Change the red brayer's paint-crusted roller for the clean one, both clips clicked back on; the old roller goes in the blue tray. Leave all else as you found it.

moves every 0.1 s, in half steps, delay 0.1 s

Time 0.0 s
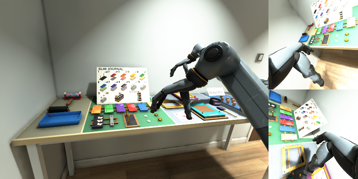C517 R584540477500600501415500552096t517487622i529606624m506607625r482607621e679537492 L534549353500600501585501447096t517513622i529394623m506393625r482393621e586561278

hold
Lm500502500
Lm500519499r501511501
Lm500544486r504542495
Li500501500m500556464r505563468
Lm500543457r504553450
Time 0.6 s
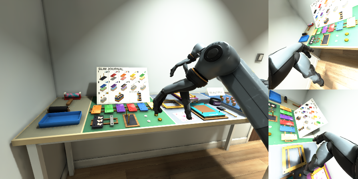C517 R584540477501600501415500552096t517487622i529606624m506607625r482607621e679537492 L534549353500600501585501447087t517513622i529394623m506426618r485421620e586561278

Lm500519468r501526456
Lm500505486
Lm500502494r500501493
Lm500500495r500499495
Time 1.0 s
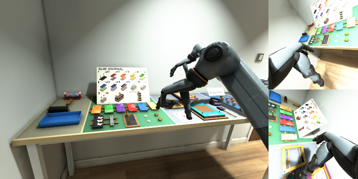C517 R584540477501600501415500552096t517487622i529606624m506607625r482607621e679537492 L534549353500600501585501447071t517513622i529395624m506456579r487461571e586561278

Rm500498500 Lm500500496
Rm500481499r501490501
Rm500456486r504458495
Ri500499500m500444464r505437468
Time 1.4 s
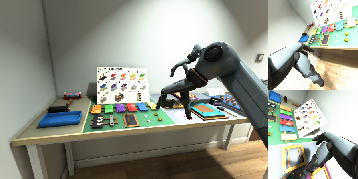C517 R584540477501600501415500552092t517487622i529606624m506586622r483592622e679537492 L534549353500600501585501447071t517513622i529395624m506456575r487460567e586561278

Rm500457457r504447448
Rm500481468r501475453
Rm500495486
Rm500498494
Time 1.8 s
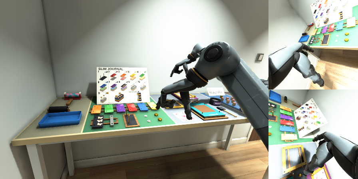C517 R584540477501600501415500552071t517487622i529605624m506544580r487540569e679537492 L534549353500600501585501447071t517513622i529395624m506456575r487460567e586561278

Rm500500495r500500497
R500498500m500500496 L500498500
R500490500e500490500 L500490500e500490500
R500480500e500480500 L500480500e500480500
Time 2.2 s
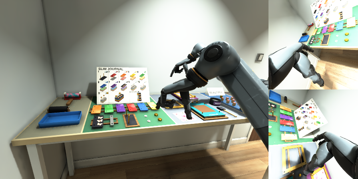C517 R584539477501600501415500552071t517487622i529605624m506544575r487540567e678536492 L534549353500600501585501447071t517513622i529395624m506456575r487460567e586560278

R500472500e500472500 L500472500e500472500
R502464501e500466500 L502464501e500466500
R500456500e500458500 L500456500e500458500
R500450500e498454499 L501450498e497452501
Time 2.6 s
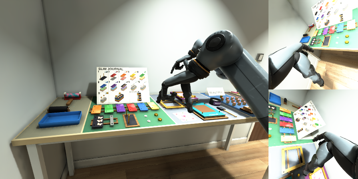C517 R584531477501600501415500552071t517487622i529605624m506544575r487540567e678528492 L534540353500600501585501447071t517513622i529395624m506456575r487460567e586552278

R501454498e498458499 L501454498e497456501
R503462499e500464500 L500460500e499462502
R500462500e500462500 L500462500e500462500
R499464502e500464500 L500464500e500464500
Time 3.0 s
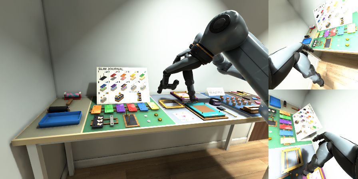C517 R584523477501600501415500552071t517487622i529605624m506544575r487540567e678522492 L534532353500600501585501447071t517513622i529395624m506456575r487460567e585545279

R500464500e500464500 L500464500e500464500
R501460498e500462500 L500462500e500462500
R500460500e500462500 L500462500e500462500
R500462500e500464500 L500462500e500464500
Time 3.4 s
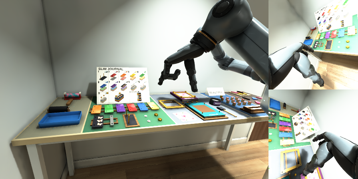C517 R584514477501600501415500552071t517487622i529605624m506544575r487540567e678513492 L534524353500600501585501447071t517513622i529395624m506456575r487460567e585536278

R500464500e500464500 L500462500e500464500
R500464500e502464501 L500464500e500464500
R500464500e502464501 L502464501e500464500
R502464501e502464501 L502464501e500464500
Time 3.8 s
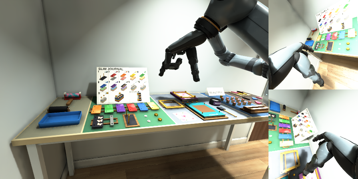C517 R584505477501600500415500552071t517487622i529605624m506544575r487540567e678503492 L534514353500600501585501447071t517513622i529395624m506456575r487460567e585526279

R502464501e502464501 L500466500e501464498
R500464500e500466500 L500466500e500466500
R500466500e498466499 L500464500e500466500
R500466500e500466500 L500466500e500466500
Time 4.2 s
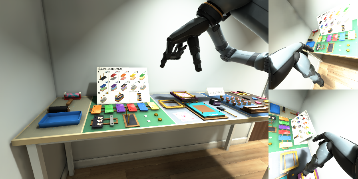C517 R584497477501600501415500552071t517487622i529605624m506544575r487540567e678495492 L534506353500600501585501447071t517513622i529395624m506456575r487460567e585518279

R500466500e500466500 L500466500e500466500
R500468500e500468500 L501468498e502468501
R500462500e500462500 L500462500e500462500
R501462498e502462501 L500462500e500462500
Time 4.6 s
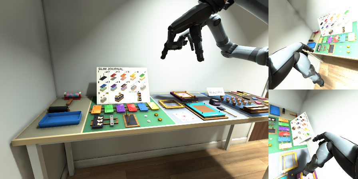C517 R584491477501600501415500552071t517487622i529605624m506544575r487540567e678490492 L534500353500600501585501447071t517513622i529395624m506456575r487460567e586513279

R503464499e502462501 L500462500e500464500
R500460500e500460500 L500460500e500460500
R499462502e500460500 L502462501e501462498
R500470500e502466501 L502470501e503468499
